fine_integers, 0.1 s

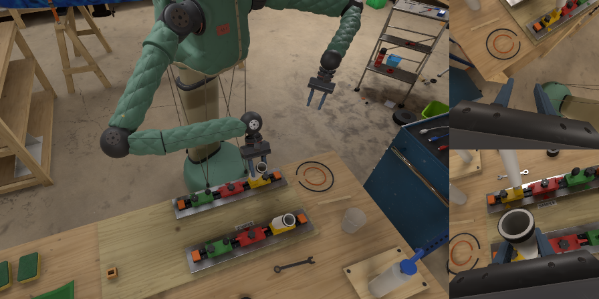R 664 -312 176, 51 -23 -83, -40 -92 1, 42. L 603 119 237, 16 -48 -86, -95 -32 0, 42. Base. Camera 1075 -865 1124, -48 43 -76, 67 74 -1
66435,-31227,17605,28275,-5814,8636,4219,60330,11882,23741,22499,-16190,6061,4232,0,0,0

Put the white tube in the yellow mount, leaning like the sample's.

66454,-31278,16852,28292,-5827,8639,3228,60338,11878,23739,22501,-16194,6061,4232,-4,1,0
